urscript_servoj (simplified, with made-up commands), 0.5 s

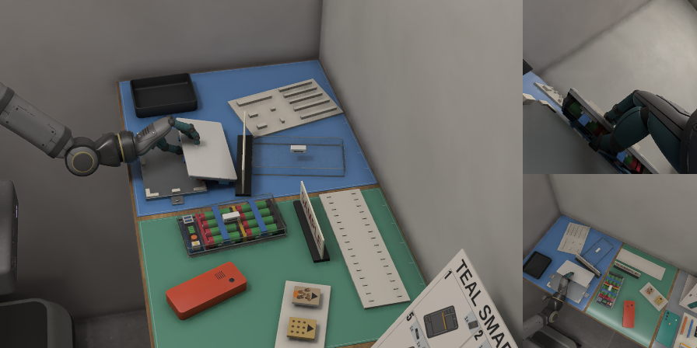R joints -33 3 -47 129 156 47 -159, 566 -36 46, 82 7 -56, 56 4 83, 19, tips 13 13 105, 18 44 106, 4 45 105. Torso joints 282. Base. Camera 435 -1280 1043, 16 74 -66, 98 -21 1
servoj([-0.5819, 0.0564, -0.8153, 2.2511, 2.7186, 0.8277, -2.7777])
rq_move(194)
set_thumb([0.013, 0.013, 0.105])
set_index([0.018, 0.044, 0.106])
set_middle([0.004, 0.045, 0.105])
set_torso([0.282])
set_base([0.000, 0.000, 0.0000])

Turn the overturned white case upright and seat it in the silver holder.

servoj([-0.5829, 0.0385, -0.8150, 2.2631, 2.7155, 0.8223, -2.7884])
set_thumb([0.014, 0.015, 0.105])
set_index([0.018, 0.046, 0.107])
set_middle([0.004, 0.045, 0.106])
